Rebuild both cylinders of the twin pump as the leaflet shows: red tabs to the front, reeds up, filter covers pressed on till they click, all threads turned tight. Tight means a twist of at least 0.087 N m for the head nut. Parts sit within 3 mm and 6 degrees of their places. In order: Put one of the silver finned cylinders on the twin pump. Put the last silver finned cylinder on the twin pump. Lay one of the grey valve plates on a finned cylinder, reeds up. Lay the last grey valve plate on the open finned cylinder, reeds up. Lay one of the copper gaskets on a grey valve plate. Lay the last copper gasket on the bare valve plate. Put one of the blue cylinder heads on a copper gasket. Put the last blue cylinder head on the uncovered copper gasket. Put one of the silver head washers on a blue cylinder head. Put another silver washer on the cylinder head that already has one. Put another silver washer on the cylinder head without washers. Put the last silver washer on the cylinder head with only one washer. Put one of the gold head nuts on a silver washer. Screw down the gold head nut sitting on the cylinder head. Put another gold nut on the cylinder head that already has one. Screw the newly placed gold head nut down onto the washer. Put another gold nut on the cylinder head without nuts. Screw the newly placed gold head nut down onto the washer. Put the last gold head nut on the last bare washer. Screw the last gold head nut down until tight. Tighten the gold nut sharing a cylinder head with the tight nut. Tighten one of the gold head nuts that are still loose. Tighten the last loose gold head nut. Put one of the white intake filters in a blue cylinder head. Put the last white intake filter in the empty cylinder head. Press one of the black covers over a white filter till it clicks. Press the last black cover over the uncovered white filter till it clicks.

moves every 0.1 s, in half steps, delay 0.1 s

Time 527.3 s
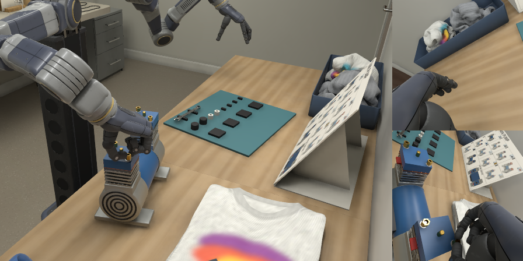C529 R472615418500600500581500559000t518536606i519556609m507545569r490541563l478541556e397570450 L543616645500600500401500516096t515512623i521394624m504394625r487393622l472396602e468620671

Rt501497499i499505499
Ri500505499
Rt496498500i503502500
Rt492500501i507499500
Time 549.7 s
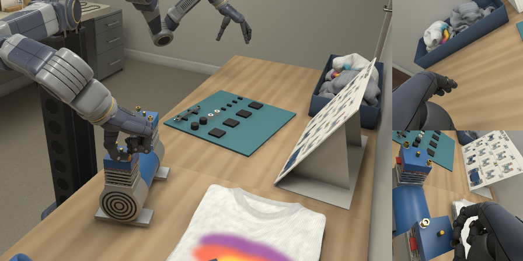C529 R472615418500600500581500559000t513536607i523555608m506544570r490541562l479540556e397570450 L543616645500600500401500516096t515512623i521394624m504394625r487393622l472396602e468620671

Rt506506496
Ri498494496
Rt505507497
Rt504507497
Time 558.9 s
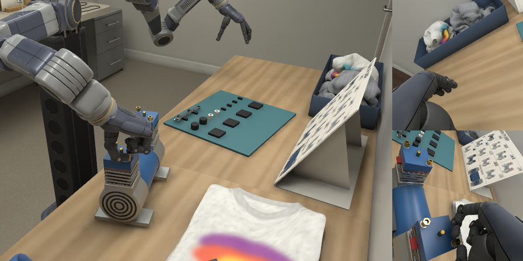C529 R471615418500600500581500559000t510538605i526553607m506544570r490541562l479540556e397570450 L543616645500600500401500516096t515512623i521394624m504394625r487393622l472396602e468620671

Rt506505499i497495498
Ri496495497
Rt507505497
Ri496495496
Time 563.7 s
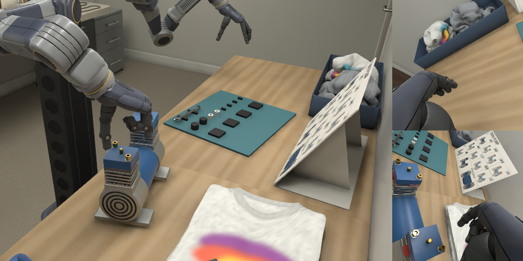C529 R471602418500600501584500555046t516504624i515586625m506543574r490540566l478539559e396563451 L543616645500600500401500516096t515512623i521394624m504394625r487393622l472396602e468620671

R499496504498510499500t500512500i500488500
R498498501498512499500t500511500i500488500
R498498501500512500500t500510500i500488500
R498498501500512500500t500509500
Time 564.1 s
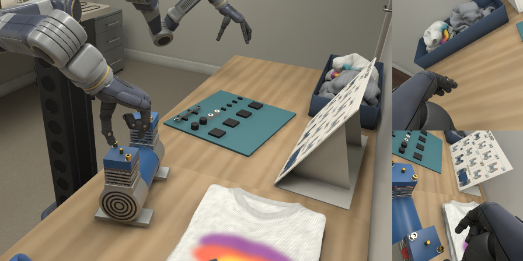C529 R471601418500600500588500548026t516516624i515571626m506543574r490540566l478539559e393563451 L543616645500600500401500516096t515512623i521394624m504394625r487393622l472396602e468620671

R497500503500512500500t500510500i500494500
R498500501500512500500t500510500
R499500502500512500500t500506499i501491498m500500499r500500499l501500500
R498500501501512498500t500502500i500499500m499500500r500500501
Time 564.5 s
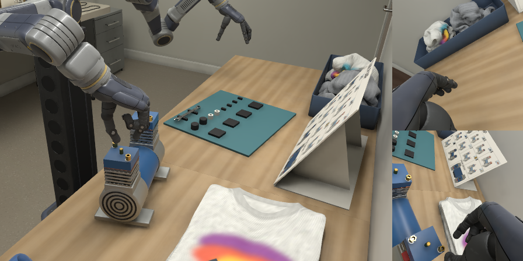C529 R471601418500600500592500540010t515528625i515563626m506543574r490540566l478539559e390563452 L543616645500600500401500516096t515512623i521394624m504394625r487393622l472396602e468620671

R497500503501512498500t500504499i501495499m500500499r500501500e487494503
R498500501498512499500t501514496i502489496m500500498r500500498l500500498
R498500501498512499500t500502500i499500500m500500501r500500499l500500501
R499504504500510500500t499498501i498506501m500500501r500500501l500500501
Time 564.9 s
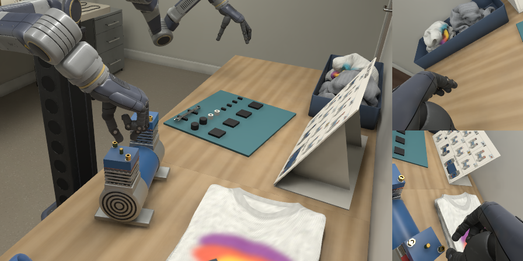C529 R471602418500600500595500530000t516538622i517553623m506543573r490540565l479539558e387563453 L543616645500600500401500516096t515512623i521394624m504394625r487393622l472396602e467620671

R499506502500506500500
R498506501500504500500i499505501r500500501
R498506501500504500500
R498506501500506500500
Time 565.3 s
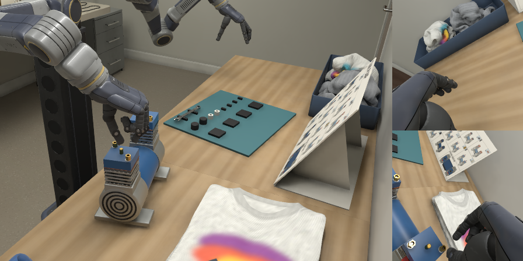C529 R471603418500600500597500526006t515532624i515562625m506544574r490540566l479539560e386563453 L543616645500600500401500516096t515512623i521394624m504394625r487393622l472396602e467620671

R498504501
R498502501500502500500
R499500502
hold
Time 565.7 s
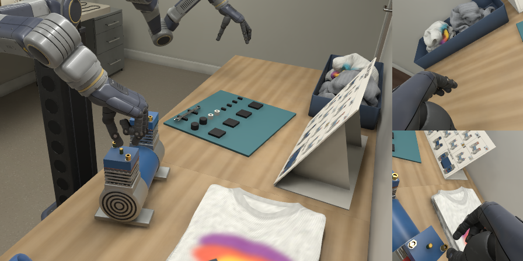C529 R471604418500600500597500524006t515532624i515562625m506544574r490540566l479539560e385564453 L543616645500600500401500516096t515512623i521394624m504394625r487393622l472396602e467620671

hold
hold
R498504501500506500500
R498514501500512500500
R498522501498514499500
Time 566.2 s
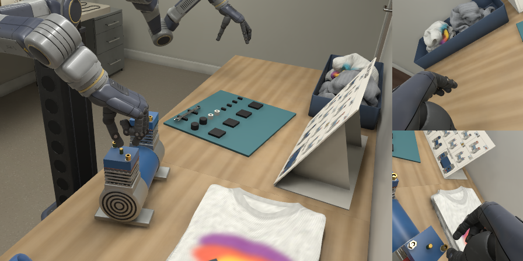C529 R471606418500600500598500519006t515532624i515562625m506544574r490540566l479539560e384564454 L543616645500600500401500516096t515512623i521394624m504394625r487393622l472396602e467620671

R498524501498512499500
R498526501500508500500e493506504
R499524502
R499512502
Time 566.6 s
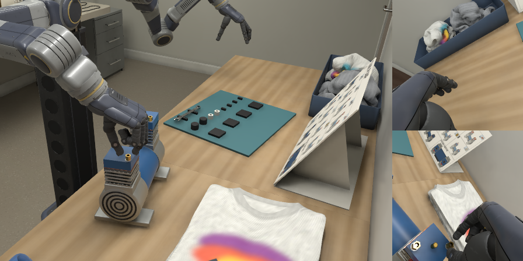C529 R471611418500600500599500513006t515532624i515562625m506544574r490540566l479539560e382566454 L543616645500600500401500516096t515512623i521394624m504394625r487393622l472396602e468620671

hold
hold
Rt500504500i500496500
Rt500505500
Ri500495500
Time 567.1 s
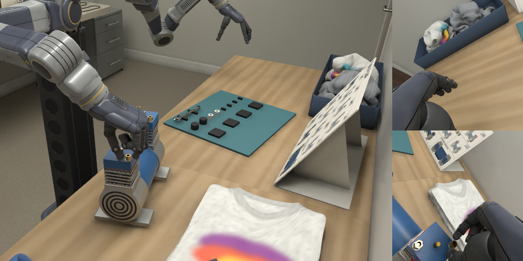C529 R471612418500600500599500513004t515533624i515560625m506544574r490540566l479539560e382567454 L543616645500600500401500516096t515512623i521394624m504394625r487393622l472396602e468620671

Rt500504500i501495500
Rt500501500i500498500
Rt501505498i501495498m500500499r500500499l500500499
Rt501510496i501491496m500500497r500500497l500500497
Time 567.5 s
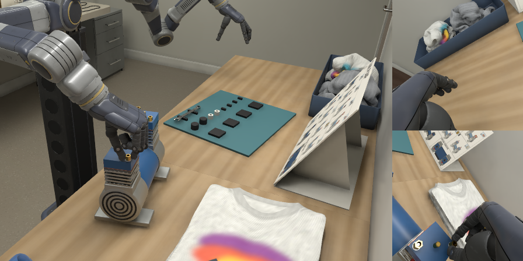C529 R471612418500600500599500513000t515536624i516557625m506544574r490540566l479539559e382567454 L543616645500600500401500516096t515512623i521394624m504394625r487393622l472396602e468620671

Rt501513495i502488495l501500497
Rm500500497r500500497
Rt501512496m500500497r500500497l501501498
Rm500500497r500500497l501500498
Rm500500497r500500497l500500498
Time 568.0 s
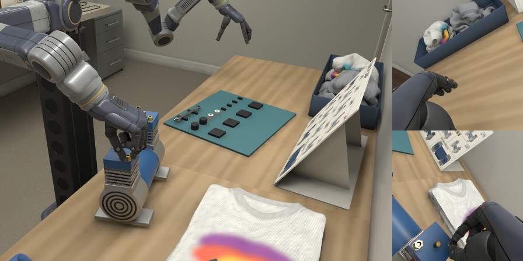C529 R471612418500600500599500513000t515537624i516556625m506544569r490540561l479540556e382567454 L543616645500600500401500516096t515512623i521394624m504394625r487393622l472396602e468620671

Rm500500497r500500497l500500498
R498498501500504500500t502515495i503486495m500500497l500500498
R498498501500520500500t503523491i504478490m500500497r500501498l500501498
R498498501500536500500t503526489i504475488m500500497
R499498502498544499500i504475487r499501498l500501499e474476512
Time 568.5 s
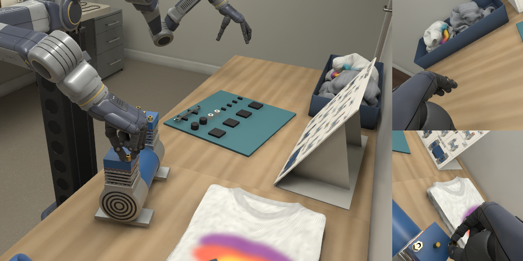C529 R471612418500600500600500503000t515537624i517556625m506544565r491541558l479540553e379565455 L543616644500600500401500516096t515512623i521394624m504394625r487393622l472396602e468620671

R499498502498546499500t504526488m500501498r499501498l500501499
R498498501501546498500t506526488l500501499e485460510
R498498499500546500500t508527488r500501499l500501499
R499498498500546500500
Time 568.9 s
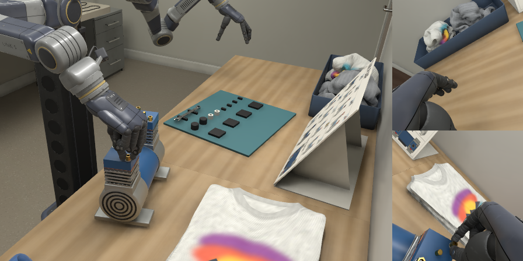C529 R471612418500600500594500465000t511537624i516555624m506545563r490542556l478542551e376557458 L543616645500600500401500516096t515512623i521394624m504394625r487393622l472396602e468620671

R497498497498546499500
R496498499498546499500
R496498499500544500500t510527488i505477489r500501500e510476501
R496498499500528500500
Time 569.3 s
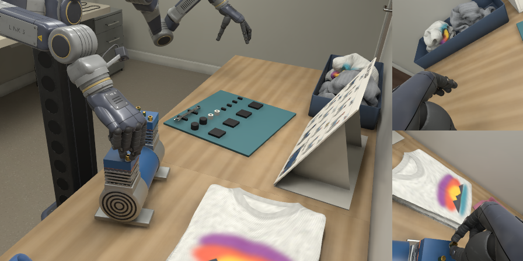C529 R471612418500600500577500436000t511537624i516555624m506545563r490542556l478542551e377549459 L543616645500600500401500516096t515512623i521394624m504394625r487393622l472396602e468620671

hold
hold
hold
R498498499500520500500t511527488e509496496
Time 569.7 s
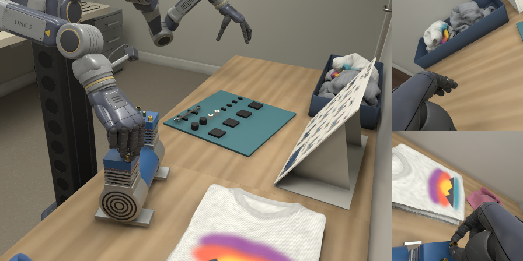C529 R471612418500600500574500433000t512537624i516555625m506545563r490543556l478542551e377549459 L543616645500600500401500516096t515512623i521394624m504394625r487393622l472396602e468620671

R498498499500540500500e517500492
R498498499500546500500
R498498499500546500500e526502488
R498498501500546500500e529514485
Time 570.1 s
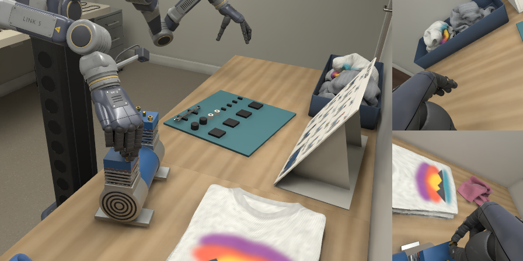C529 R471612418500600500553500415000t513537624i516555625m506545563r490543556l478542551e381549457 L543616645500600500401500516096t515512623i521394624m504394625r487393622l472396602e468620671

R498498501500546500500
R498498499500546500500
R498498499500548500500e543506485
R498498501500548500500e540520484
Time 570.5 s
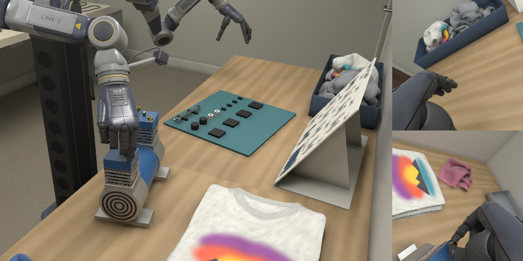C529 R471612418500600500516500401000t513537624i516555625m506545563r490543556l478542551e388550454 L543616645500600500401500516096t515512623i521394624m504394625r487393622l472396602e468620671

R498498501500542500500
R498498501500526500500t512528487i505477489
hold
hold
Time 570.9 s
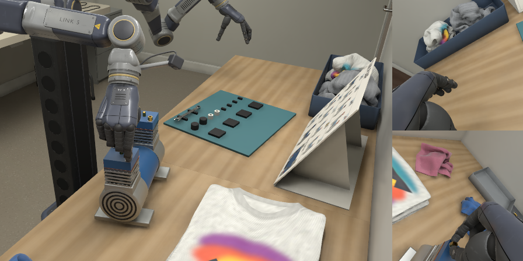C529 R471612418500600500496500400000t511537624i516555625m506545563r490543556l478542551e393552452 L543616645500600500401500516096t515512623i521394624m504394625r487393622l472396602e468620671

Rt510521492i503483493
Rt504507498i501494498
Rt500499500i500501500
Rt500498500i500502500
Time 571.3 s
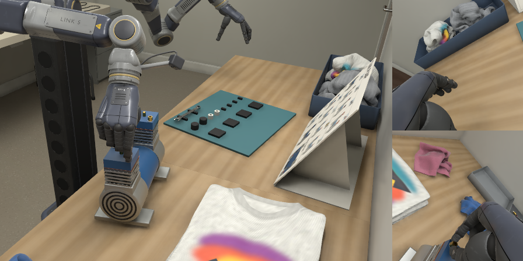C529 R471612418500600500496500400000t511536624i516556625m506545563r490543556l478542551e393552452 L543616645500600500401500516096t515512623i521394624m504394625r487393622l472396602e468620671

Rt500497500i499503500
R498498501t501497500i500503500
Ri500502500
Rt501498500i500501500m500500501r500500501l500500501
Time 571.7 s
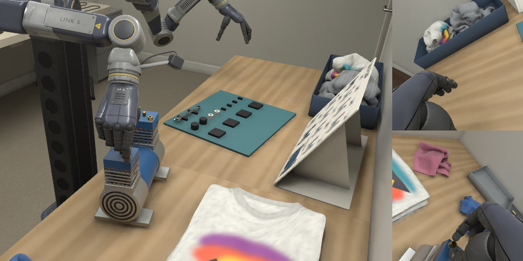C529 R471612418500600500496500400006t511532624i516560625m506545563r490543556l478542551e393552452 L543616645500600500401500516096t515512623i521394624m504394625r487393622l472396602e468620671

R499496502t502499500i499501500m500498504r500499502l501498503
R497484503500494500500t502499500i499501500m500497505r500498506l501497504
R497472503500486500500t502500500i499501500m500500505r500499504l500499504
R495474505500476500500t502500500i500501500m500500504l500499503
R494484509500466500500m500500503r500500502
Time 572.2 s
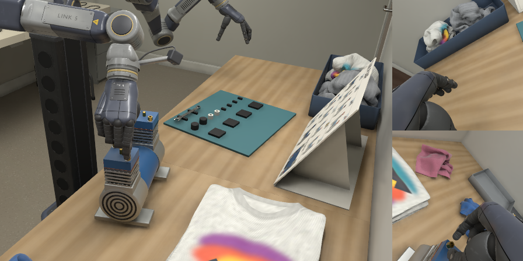C529 R471608418500600500503500400006t514531624i515562625m507543568r490541561l478540556e390551453 L543616645500600500401500516096t515512623i521394624m504394625r487393622l472396602e468620671

R492492508500462500500m500500502l500500502
R492494508500462500500m500500502r500500502e461502512
R494494509500464500500m500500502r500500502l500500502e463502513
R493494511500464500500m500500502r500500502e466510512
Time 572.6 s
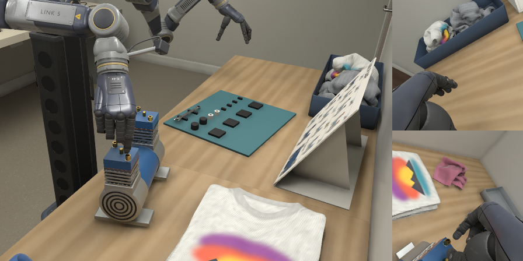C529 R470607420499600500531500405006t515531624i515562625m507543571r490541563l478540558e382551456 L543616645500600500401500516096t515512623i521394624m504394625r487393622l472396602e468620671

R494496509500462500500m500500502l501500501e466514512
R494496509501462498500r500499501l501500501e468514512
R494496509501464498500m499501502r500499501
R492496508500464500500
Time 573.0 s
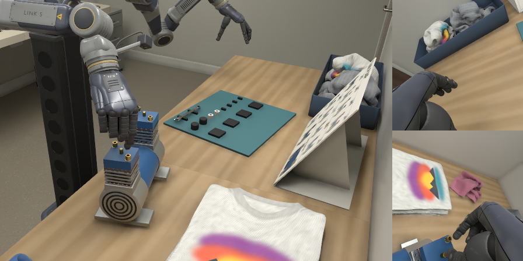C529 R468606422500600500559500420006t515531624i515562625m506543574r490540565l479539559e375554459 L543616645500600500401500516096t515512623i521394624m504394625r487393622l472396602e468620671

R492494508500462500500
R494496509500462500500
R494496509500464500500
R492496508500464500500e488518505
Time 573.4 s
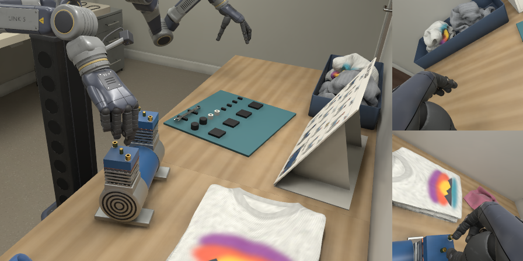C529 R467605424500600500579500439007t515531624i516562625m506544574r490540566l479539560e371560460 L543616645500600500401500516096t515512623i521394624m504394625r487393622l472396602e468620671

R492494508500462500500e491520504
R494494509500462500500e496524501
R494496509500462500500e498524499
R492496508502462501500e503522497 Le499498498
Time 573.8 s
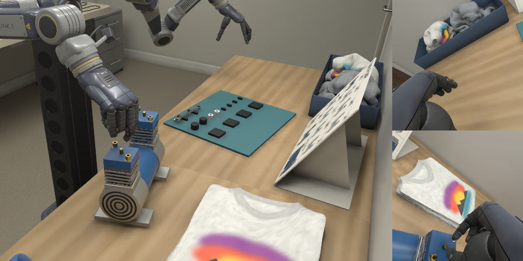C529 R466604425500600499592500461007t515531624i516562625m506544574r490540566l479539560e369564461 L543616645500600500401500516096t515512623i521394624m504394625r487393622l472396602e468620671

R492496508502462501500e505520495
R494496509500462500500
R495494509500464500500
R493494511500464500500
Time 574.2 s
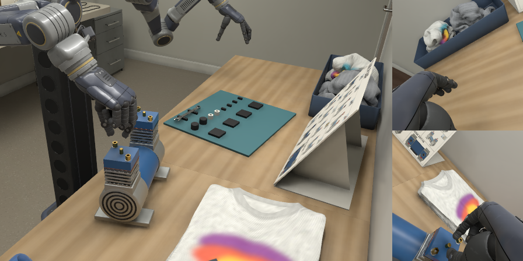C529 R465603427500600500600500492007t515531624i516562625m506544574r490540566l479539560e371569460 L543616645500600500401500516096t515512623i521394624m504394625r487393622l472396602e468620671

R491496510500462500500
R494496509500462500500e519506491
R494496509500464500500e522502489
R494496509500464500500e522502489
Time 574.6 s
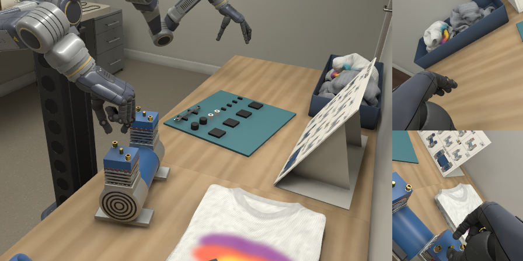C529 R464602428500600500599500517007t515531624i516562625m506544574r490540566l479539560e375571458 L543616645500600500401500516096t515512623i521394624m504394625r487393622l472396602e467619671

R494498509500462500500e524504488
R494498509500464500500e522498489
R494504507500474500500e517500492
R495510505500482500500
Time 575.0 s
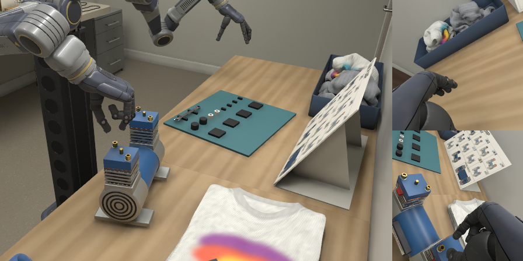C529 R463603430501600500590500544007t515531624i516562625m506544574r490540566l479539560e379571456 L543616645500600500401500516096t515512623i521394624m504394625r487393622l472396602e468620671

R497510503
hold
hold
hold
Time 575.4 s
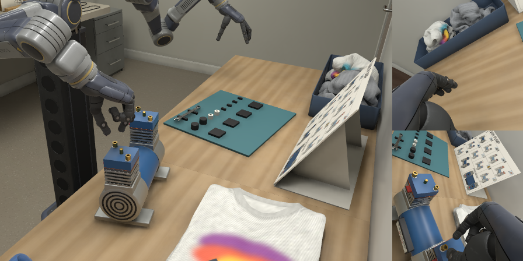C529 R462604430501600500588500548007t515531624i516562625m506544574r490540566l479539560e379572456 L543616645500600500401500516096t515512623i521394624m504394625r487393622l472396602e468620671

R498500501500508500500
R498504501500516500500
R498506501500518500500
R499506502500520500500
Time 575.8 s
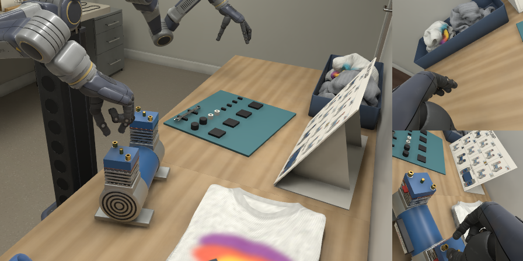C529 R462605430500600500592500539007t515531624i516562625m506544574r490540566l479539560e377573457 L543616645500600500401500516096t515512623i521394624m504394625r487393622l472396602e468620671

R498506501500520500500
R498506501500520500500
R498506501500520500500
R499506502500520500500e483492508
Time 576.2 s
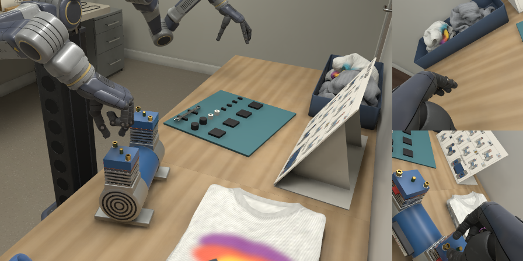C529 R462607430500600500597500525007t515531624i516562625m506544574r490540566l479539560e374574458 L543616645500600500401500516096t515512623i521394624m504394625r487393622l472396602e468620671

R499506502500520500500
R498508501500520500500
R498518501500514500500
R498526501498508499500
